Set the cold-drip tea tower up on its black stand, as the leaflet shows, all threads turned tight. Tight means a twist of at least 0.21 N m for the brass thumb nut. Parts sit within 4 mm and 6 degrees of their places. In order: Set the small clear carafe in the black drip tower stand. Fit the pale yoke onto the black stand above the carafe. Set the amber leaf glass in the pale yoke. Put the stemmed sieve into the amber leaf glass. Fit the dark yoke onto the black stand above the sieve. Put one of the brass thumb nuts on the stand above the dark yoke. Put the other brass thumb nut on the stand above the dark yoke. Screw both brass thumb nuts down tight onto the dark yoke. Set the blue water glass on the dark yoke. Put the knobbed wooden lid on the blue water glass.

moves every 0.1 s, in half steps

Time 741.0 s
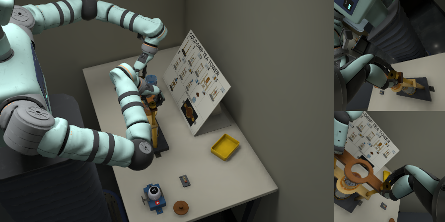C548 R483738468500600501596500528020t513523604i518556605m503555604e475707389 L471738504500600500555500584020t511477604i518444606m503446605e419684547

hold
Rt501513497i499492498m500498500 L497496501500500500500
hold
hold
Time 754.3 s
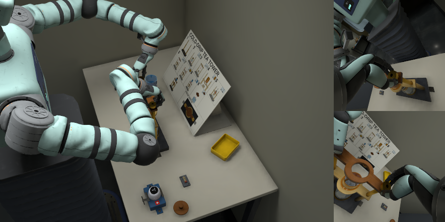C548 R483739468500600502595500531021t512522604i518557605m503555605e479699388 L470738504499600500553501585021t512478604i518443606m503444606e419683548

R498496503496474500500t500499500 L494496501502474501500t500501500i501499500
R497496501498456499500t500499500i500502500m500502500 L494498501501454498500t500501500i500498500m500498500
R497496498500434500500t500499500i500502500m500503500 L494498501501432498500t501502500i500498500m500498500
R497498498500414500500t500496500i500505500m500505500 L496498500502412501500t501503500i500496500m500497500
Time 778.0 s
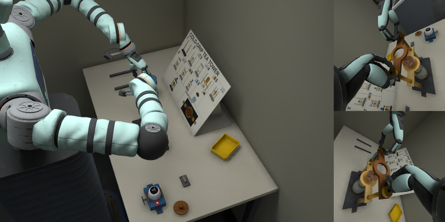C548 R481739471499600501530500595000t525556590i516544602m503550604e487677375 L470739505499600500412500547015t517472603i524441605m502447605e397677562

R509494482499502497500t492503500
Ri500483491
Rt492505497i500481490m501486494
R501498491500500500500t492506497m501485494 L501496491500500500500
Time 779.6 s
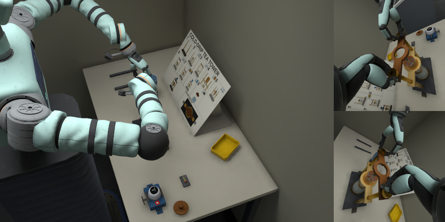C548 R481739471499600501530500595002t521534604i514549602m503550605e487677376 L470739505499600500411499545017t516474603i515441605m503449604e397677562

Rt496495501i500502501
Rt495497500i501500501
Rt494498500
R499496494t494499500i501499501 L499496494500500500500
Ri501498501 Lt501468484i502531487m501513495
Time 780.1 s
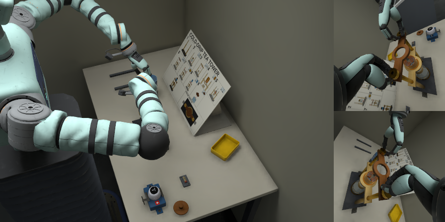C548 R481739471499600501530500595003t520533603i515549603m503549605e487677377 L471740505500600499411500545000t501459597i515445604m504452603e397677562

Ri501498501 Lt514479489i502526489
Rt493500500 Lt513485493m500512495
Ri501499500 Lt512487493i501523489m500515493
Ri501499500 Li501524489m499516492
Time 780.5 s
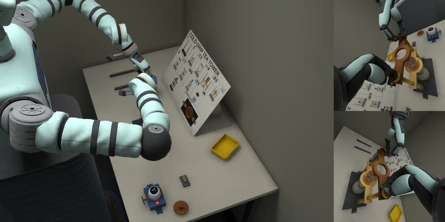C548 R481739471499600501530500595001t521534603i516547604m503550606e487677377 L472739504500600499411500545000t509447593i516448604m506449606e397677562

Li501526488m499517492
Lt507492495
Rt493497501i501502501m500500499 Lt504499500i500522491m502507496
Rt492489501i501509501m500507500 Lt501517508i500506497m500494500
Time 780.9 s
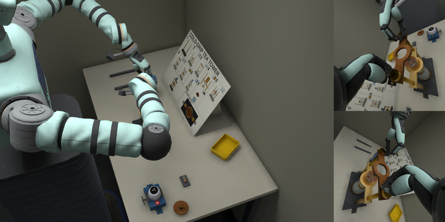C548 R481739471499600501530500595001t520534603i517547604m503549605e487677377 L472739504500600500411500545000t512446593i517448605m504456603e397677562

Rt492482501i501516501m500512500 Lt500536512i500491500m499483502
Rt492480501i500515500m500514500 Lt500539512i500487500
Rt491478501i500510500 Lt500547512i500487500m500485502
Rt490479501 Lt501547508i500493500
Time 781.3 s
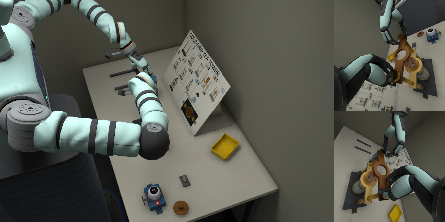C548 R481738471499600501531500595032t515518604i518563605m503563605e487677377 L470737504500600499411501545011t513462599i518436605m503439605e396676562

Rt495491500 Lt501546503i499499500
Rt500500501 Lt503548501
Rt502504500 Lt502548499
Rt502504500 Lt505545498i500501500
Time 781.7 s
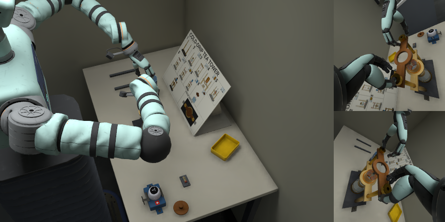C548 R482739470499600501530499595041t511510605i518564605m503565605e487677377 L472737503500600500411500546025t512473602i517435605m503436606e397676562

R491496506 Lt504541497
Lt502512499
Lt499483503
Lt498476504
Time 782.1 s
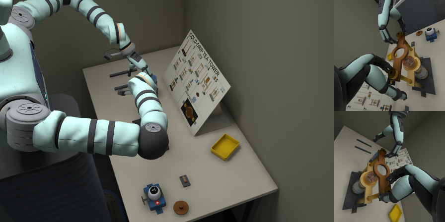C548 R481739471499600500530500595038t512513604i518564605m503565605e487677377 L470739505499600499411500545058t515506603i518435605m503436606e396677562

Lt499480501
Lt499489500
hold
Lt499498500
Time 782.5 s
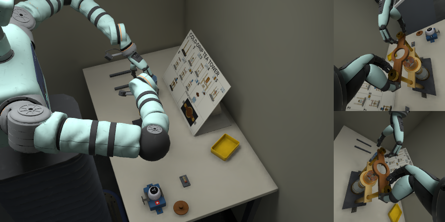C548 R481739470499600501530500595038t512513604i518564605m503565605e487677377 L470739504499600500411499545039t513487605i518435605m503436606e396677562

hold
R496496500 L497496501502502501500
L498496499503504499500
hold
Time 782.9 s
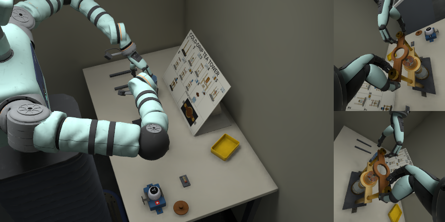C548 R481739471499600501530500595038t512513604i518564605m503565605e487677377 L470739505499600500412499547038t513486605i518435605m503436606e396676562

L498496496500500500500
hold
R498498496
R501498491 L496496495
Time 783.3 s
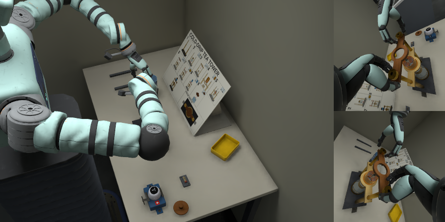C548 R481739470499600501530500595038t512513604i518564605m503565605e487677377 L470739504499600500412499547038t513486605i518435605m503436606e396676562

R506498487 L495494492
R507496485
R505496484499500497500 L497494493
R503496488
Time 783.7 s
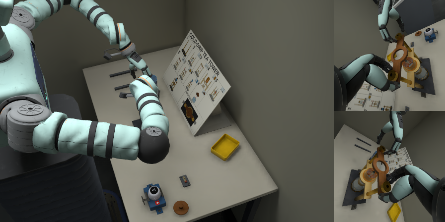C548 R483739468500600500530500595038t512513604i518564605m503565605e487676374 L470738503499600500412499547038t513486605i518435605m503436606e396676562

L498496496
R499498497
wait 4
R499496497
R500496496 L500498496
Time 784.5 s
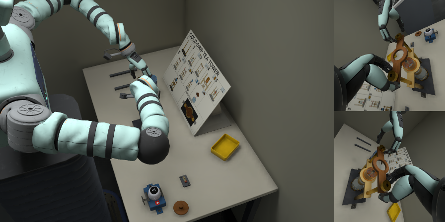C548 R483739467500600500530500595038t512513604i518564605m503565605e487676374 L470738503499600500412499547038t513486605i518435605m503436606e396676562

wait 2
Rm500499500 Lt500499500i500501500m500501500
R498498499t501504500i500498500
Rt501500500i500500501
Rt501505500i500497500m500498500
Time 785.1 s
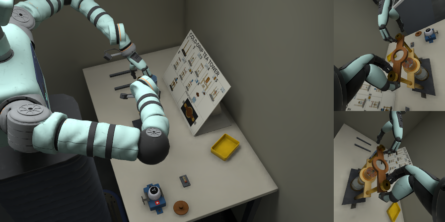C548 R483739467500600500530500595036t513515604i518564605m503564605e487676374 L470738503499600500412499547037t513486605i518436605m503436605e397677562

Rt500500501i500501500m500499500
Rt499500500i500500499
Rt500499500i500501500m500501500
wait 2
L497496498500494500500t500499500m500501500
L497496498500484500500t500493499i500504500m500503499
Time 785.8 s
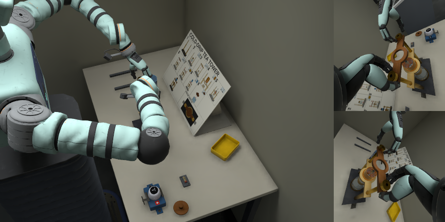C548 R483739467500600500530500595035t513516605i518564605m503564605e487676374 L470738503499600500411499545036t513485605i518436605m503437605e397677562

L498498499500466500500t500498500i500502500m500501500
L499498497501446498500t500493499i500505500m500503500
L499498497501438498500t500502500i500499500m500499500
L499496497501436498500
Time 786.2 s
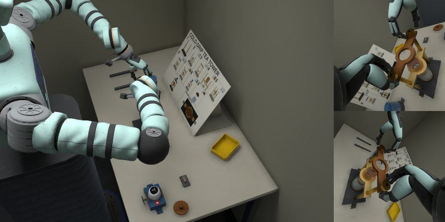C548 R483739467500600500530500595035t513516605i518564605m503564605e487676374 L470738503499600500401499511028t513480604i518440605m503439605e398681561

L499498497500436500500
L499498497500440500500
L499496497503462499500
hold
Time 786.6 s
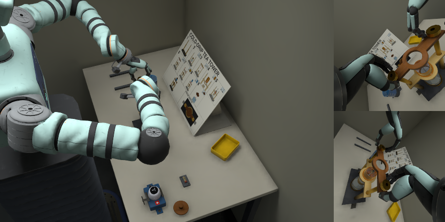C548 R483739467500600500530500595035t513516605i518564605m503564605e487676374 L470738503500600500404500471033t513483604i518438605m503438605e404686557

L497498498500498500500
hold
Lt500498500i500502500m500502500
Lt500495500i500505500m500505500
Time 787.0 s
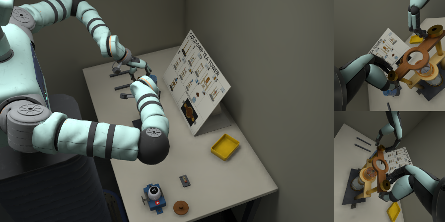C548 R483739467500600500530500595035t513516605i518564605m503564605e487676374 L470738503500600500404500471033t513483604i518438605m503438605e404686557

hold
Lt500496500i500505500m500505500
Lt500497500i500499500m500500501
Lt500497500m500499500
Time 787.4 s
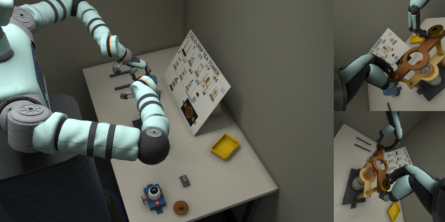C548 R483739467500600500530500595035t513516605i518564605m503564605e487676374 L470738503500600500404500471025t513479604i518441606m503442606e404686557

Lt500494499i500506499m500503499
Lt502479492i500517495m500509496
Lt504466484i499526490m501515494
Lt505464481i499527489m501515494
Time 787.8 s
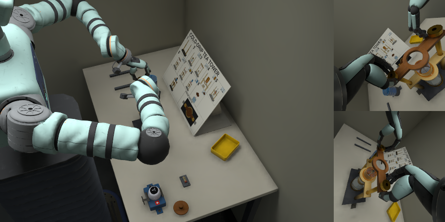C548 R483739467500600500530500595035t513516605i518564605m503564605e487676374 L470738503500600500404500471020t513475604i518443605m503443605e404686557

L498496499500502500500t504466483i499525490
L496496502500510500500m501515494
L495496504500524500500t503465481i502526489m501515494
L495496504500540500500
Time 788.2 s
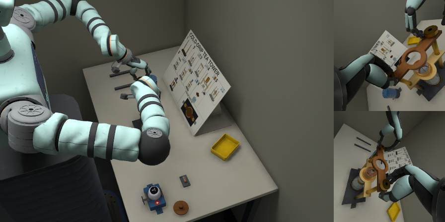C548 R484739467500600500530500595035t513516605i518564605m503564605e487676374 L470738502499600500403500476019t515475604i515444605m503443605e403685558

L493496503500552500500t501465481
L494496501500556500500
L496496500500554500500t495467482i501527488
L497496498500536500500
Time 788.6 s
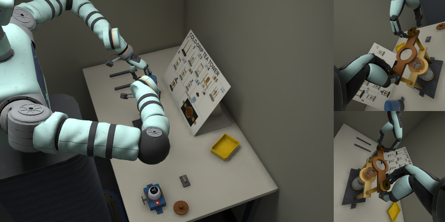C548 R483739467500600500530500595035t513516605i518564605m503564605e487676374 L470739503499600501402499518015t523471603i515443605m503445604e397681561

Lt491469483
hold
Lt490469482m501514494
L494496501500502500500
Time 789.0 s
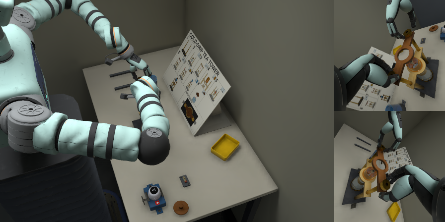C548 R483739467500600500530500595035t513516605i518564605m503564605e487676374 L470739503499600501403499524014t522471603i515444605m502445604e397680561

L494496501500512500500t488469482i502527487
L496496502500522500500
L496496502500526500500
L497496508500524500500t489470483i499521491m503516493
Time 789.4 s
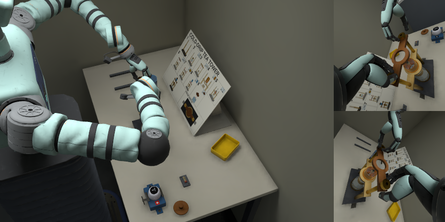C548 R483739466500600500530500595036t513516605i518564605m503564605e487676374 L470739501499600500407499536008t519468602i518450603m502444605e397679562

L500496512500514500500t499470483i499521491m502516494
Ri500498500 Le501486503
Lm501518493
Ri500497500 Lt499477485i499518490m502519492
